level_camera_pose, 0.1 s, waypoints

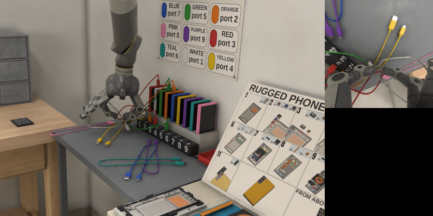R -134 412 1233, -9 97 22, -100 -8 -6, 16, tips 0 -21 158, 30 125 157, 0 18 160, -30 123 159. Base. Camera 473, 1 29 96, 100 -4 0
R467603558491597522400492494016t500500500i500500500m500500500r500500500 B500500500

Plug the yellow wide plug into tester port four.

R468598561502596529403495522017r500503497
